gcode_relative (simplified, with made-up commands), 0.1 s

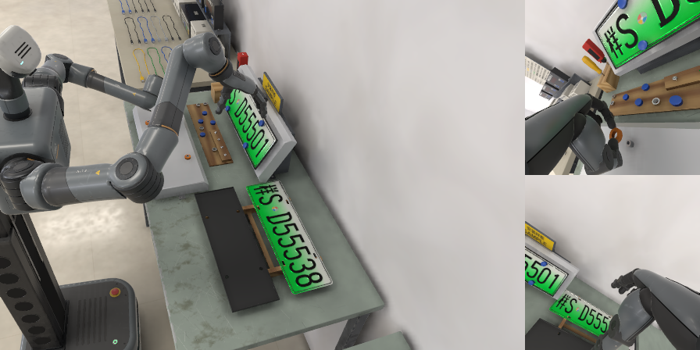R 629 -54 488, 0 0 -100, 100 0 0, 96, tips 17 -13 122, 29 106 123, 6 107 125, -18 107 121. L 484 510 93, -6 16 -98, -71 -70 -7, 8, tips 17 -28 108, 25 -61 109, 6 -45 66, -13 -41 58. Base. Camera 387 -1045 1209, 23 69 -69, 97 -23 9

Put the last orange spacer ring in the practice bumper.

T2 G91 G1 X-1.2 Y-0.4 Z-0.6 A0.0 B0.0 C0.0 S0.0
